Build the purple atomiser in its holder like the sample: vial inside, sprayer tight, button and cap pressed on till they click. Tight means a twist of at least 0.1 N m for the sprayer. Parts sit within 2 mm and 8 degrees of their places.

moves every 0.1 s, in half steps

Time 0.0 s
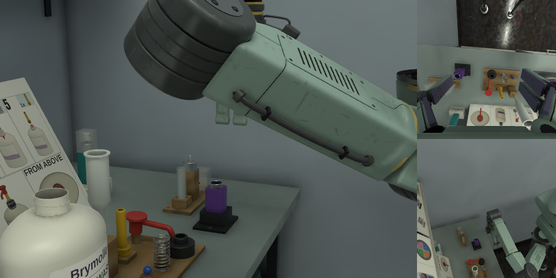C514 R514545469500600500473500404120e497508383

hold
B497497494
B489490479
B480482463
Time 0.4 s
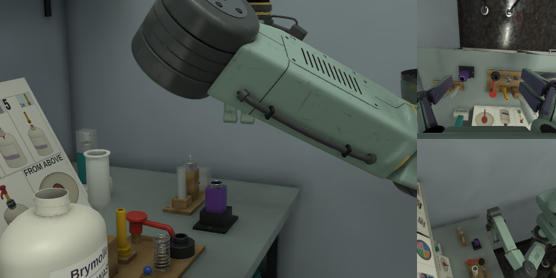C514 R520545474500600500469500405120e498508388

B476478455
B478480458
B486488474
hold
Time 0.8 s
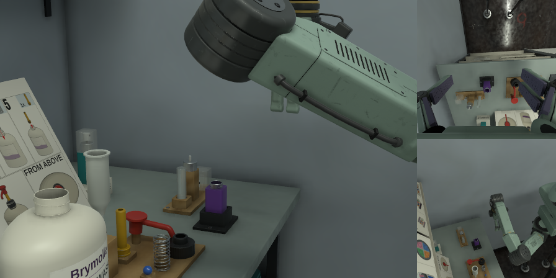C514 R539545490499600499459499409120e509508408

hold
hold
hold
hold
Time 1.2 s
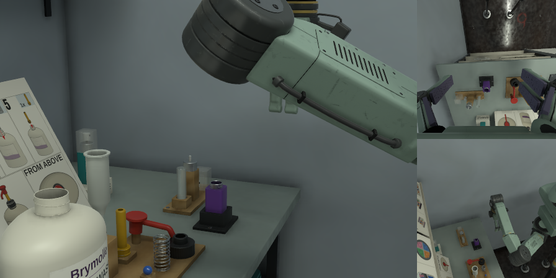C514 R538545489500600500460500408120e509508407

hold
hold
R494502505500494500460
R485506510502484499460
R471510518502470499460
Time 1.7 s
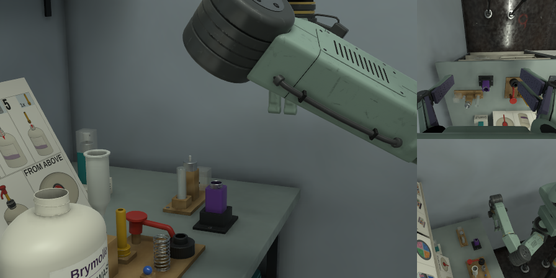C514 R536546490500600500465500406114e509508407

R460514527500458500460
R449518535500448500460e492508522
R441520539500440500460e487514526
R440522540500436500460e491506525
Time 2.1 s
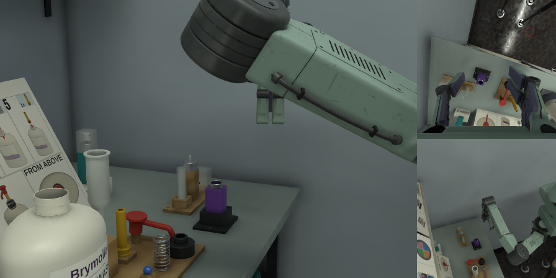C514 R526549497501600500501500400080e508508411

R440522540501436502460e490514529
R440522540501436502460e488516530
R440524540501438502500e495504529
R441522539501438502500
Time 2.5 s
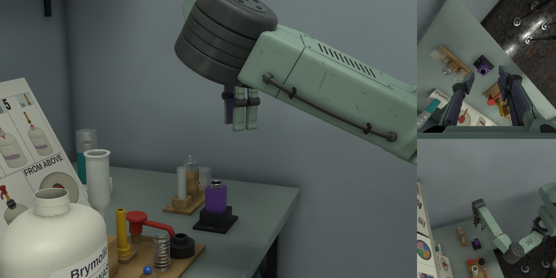C514 R513554506500600500547500412043e506510417

R441522539501436502500e493510533
R441524539501436502500e486526537
R441526539500436500500
R441526539500436500500
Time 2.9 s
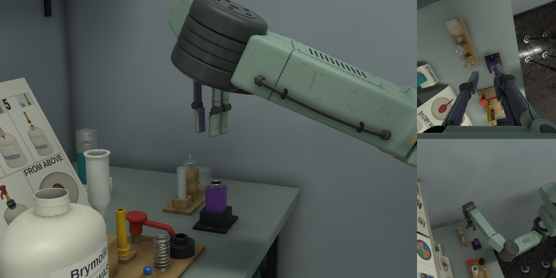C514 R500559514501600500582499443031e504513425

R446526538501438502500
R454524532501444502500
R462520525501452502500
R475514517501466502500
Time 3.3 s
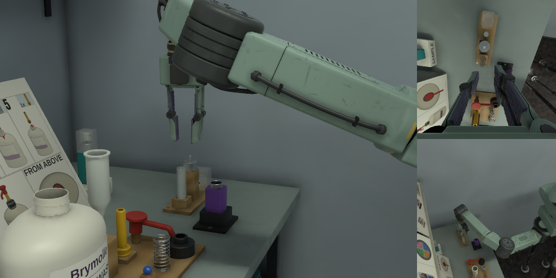C514 R489564520501600500598499482031e504514432

R486508511501480502500
R494504505501490502500
hold
hold
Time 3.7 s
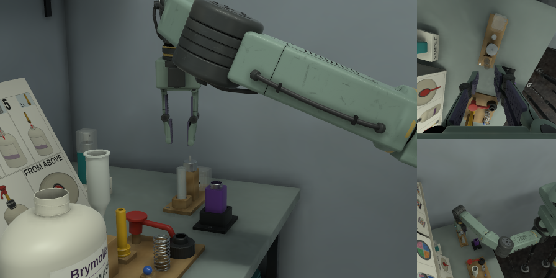C514 R488566522500600500600500492031e504514434

hold
R500510500
R503524500
R503538500
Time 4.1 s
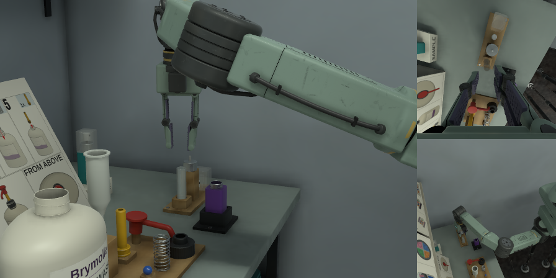C514 R488569522500600500600500492031e504515433

R500546500
R500546500
R500540500
R500530500
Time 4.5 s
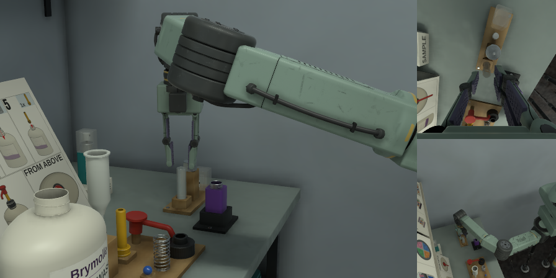C514 R488578522500600500600500492031e502519433

R500520500
hold
R500502500
R500500500500500500483
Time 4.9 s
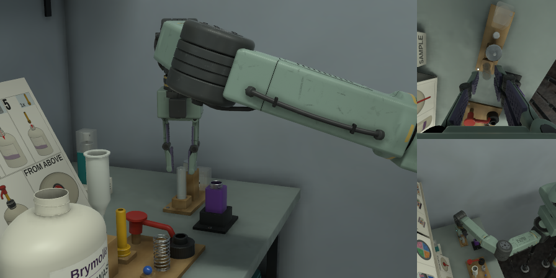C514 R488580522500600500600500492031e502521433

hold
hold
hold
hold
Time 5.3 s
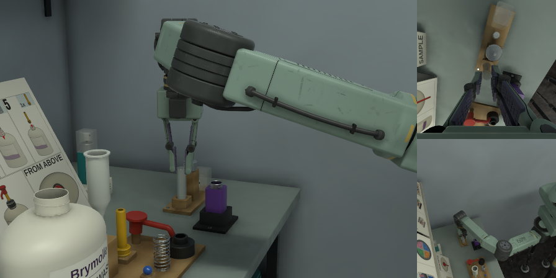C514 R488580522500600500600500492018e502521433

hold
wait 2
R500482500
R500462500
R503440498500492500500
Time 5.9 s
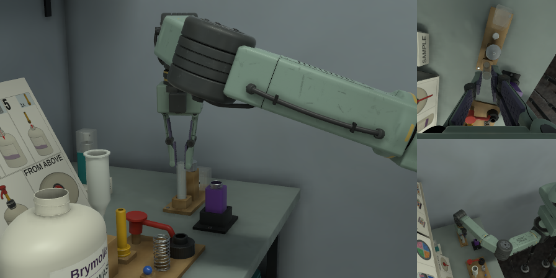C514 R488576522500600501600500492018e502519433

R507426492499484498500
R513426484497468500500e513468490
R521442475498452501500e505484481
R533460464500446500500e504486463
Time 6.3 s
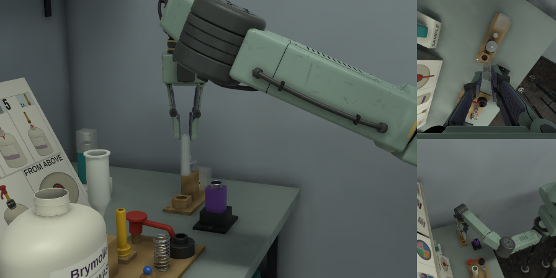C514 R491561519499600500599501515018e505513430

R543476451499444498500e503492449
R551490442499446498500e501502443
R552502441499448498500e504496438
R543504451499454498500e507492448
